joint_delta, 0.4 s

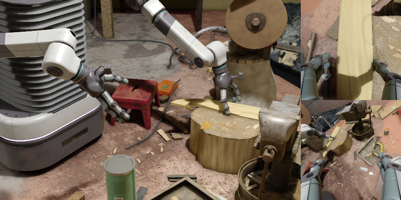R joints 16 10 -18 115 37 -59 75, 593 -78 412, 40 64 -65, 58 -73 -36, 126, tips 0 -75 146, 12 74 147, -12 74 147. L joints 47 20 -21 47 21 -38 107, 695 460 186, 37 8 -93, 19 -98 -1, 104, tips 0 62 146, 12 -59 147, -12 -59 147. Torso joints 9. Camera 1337 -869 975, -56 69 -47, 79 62 -2

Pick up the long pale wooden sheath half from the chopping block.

L517518514467644517387496t500497500i500502500m500502500
